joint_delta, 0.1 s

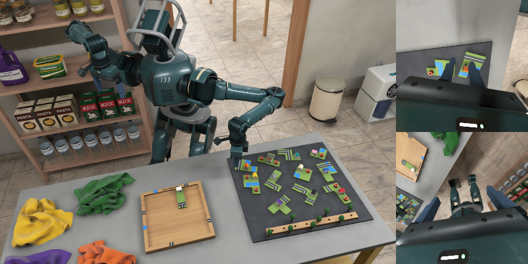R joints 148 17 -107 86 -35 98 -115, 350 -42 405, 0 0 -100, 0 -100 0, 110. L joints 111 120 -104 132 -94 100 -58, 216 457 90, 0 -1 -100, -95 -32 0, 32. Torso joints 364. Base. Camera 1008 798 1090, -60 -40 -69, -49 87 -8

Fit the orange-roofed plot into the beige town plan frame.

R500499500499500500500500 L429553538488493465404500
